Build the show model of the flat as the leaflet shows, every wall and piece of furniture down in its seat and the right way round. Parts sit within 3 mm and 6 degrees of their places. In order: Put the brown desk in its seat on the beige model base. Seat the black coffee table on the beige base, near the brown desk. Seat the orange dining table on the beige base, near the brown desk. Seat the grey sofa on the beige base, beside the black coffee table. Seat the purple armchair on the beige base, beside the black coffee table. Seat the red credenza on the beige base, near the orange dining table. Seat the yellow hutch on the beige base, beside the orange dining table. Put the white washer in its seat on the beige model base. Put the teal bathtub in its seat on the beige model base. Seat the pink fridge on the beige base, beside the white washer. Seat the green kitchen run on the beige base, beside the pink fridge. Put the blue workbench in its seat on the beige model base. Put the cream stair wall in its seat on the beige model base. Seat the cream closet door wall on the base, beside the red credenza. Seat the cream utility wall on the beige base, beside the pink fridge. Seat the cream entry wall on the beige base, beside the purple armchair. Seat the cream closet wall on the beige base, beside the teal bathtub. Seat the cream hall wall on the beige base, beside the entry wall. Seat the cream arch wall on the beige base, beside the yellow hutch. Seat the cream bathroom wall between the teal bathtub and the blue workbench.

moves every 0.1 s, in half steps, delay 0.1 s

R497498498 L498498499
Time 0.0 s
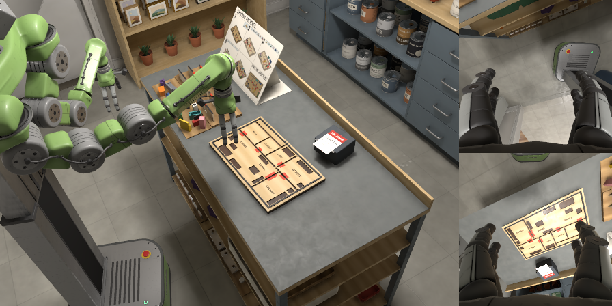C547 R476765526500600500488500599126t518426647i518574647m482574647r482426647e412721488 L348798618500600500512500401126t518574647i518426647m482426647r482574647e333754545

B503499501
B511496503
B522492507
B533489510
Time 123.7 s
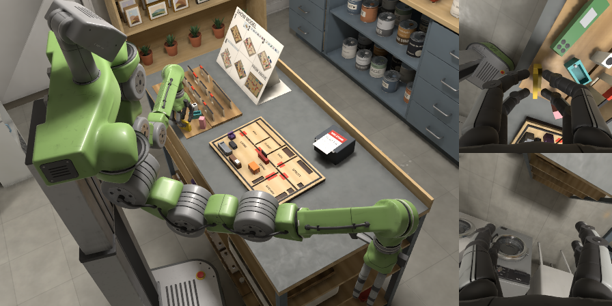C547 R572765381500600500560500580126t518426647i518574647m482574647r482426647e498719399 L421825602499600500556500583019t518518646i518483647m482483646r482518646e405771527

hold
hold
hold
L500500500
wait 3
Lt500495500i500505500m500504500r500495500
hold
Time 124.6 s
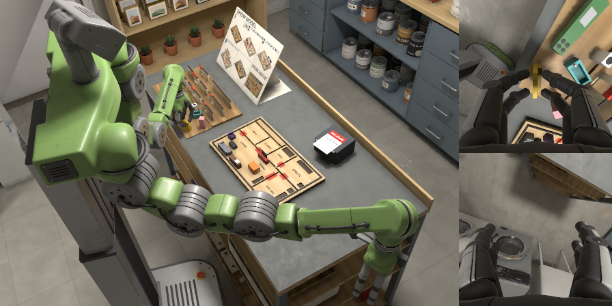C547 R572765381500600500560500580126t518426647i518574647m482574647r482426647e498719399 L421825602499600500556500583019t518517646i518483647m482483646r482518646e405771527

L498500499t500495500i500505500m500504500r500495500
Lt500495500i500505500m500504500r500495500
Lt500495500i500505500m500504500r500495500
Lt500495500i500505500m500504500r500495500
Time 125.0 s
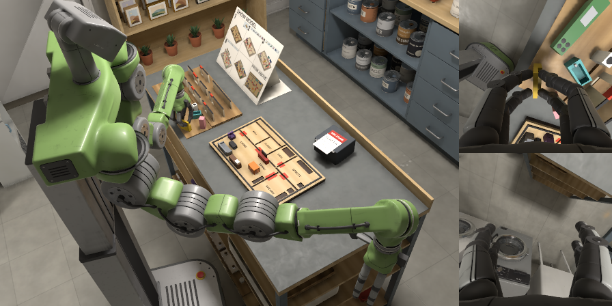C547 R572765381500600500560500580126t518426647i518574647m482574647r482426647e498719399 L421825602499600500556500583006t518511647i518489647m482488646r482511647e405771527

Lt500501500i500500499m500502500r500499500
Lt500495497i500509496m500507497r500493497
Lt500489495i500517492m500514493r500486493
Lt500485493i500521490m500519491r500480490
hold
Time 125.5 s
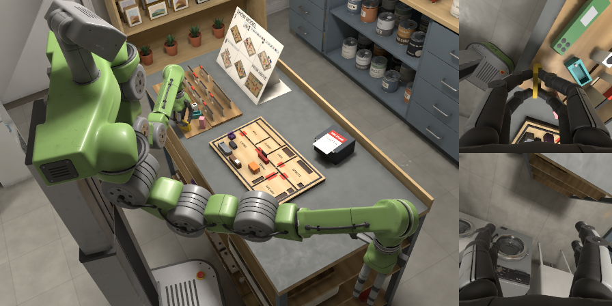C547 R572765381500600500560500580126t518426647i518574647m482574647r482426647e498719399 L421825602499600500556500583004t518509646i518490646m482490646r482509646e405771527

Lr500482491
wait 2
L497486500
L500468500
L506444500498498499500
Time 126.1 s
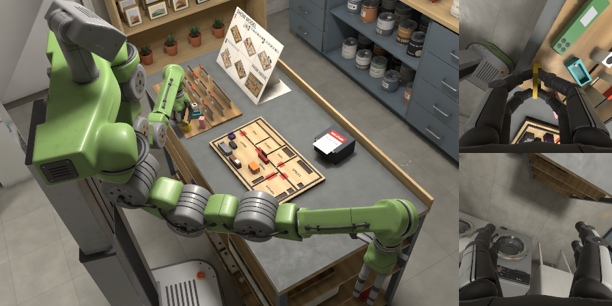C547 R572765381500600500560500580126t518426647i518574647m482574647r482426647e498719399 L421824602500600500556500583003t518509646i518490646m482490646r482509646e405771527

L518428500498494499500
L547428504500488500500
L580440506500480500500
L608460507500474500500
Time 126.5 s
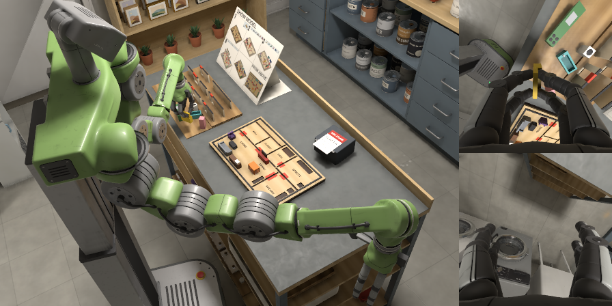C547 R571765381500600500560500580126t518426647i518574647m482574647r482426647e498719399 L426811602500600500552500585003t518509646i518490646m482490646r482509646e407765529

L624480505498470499500
L628494488498466499500
L625498467498462499500
L611500438501460498500
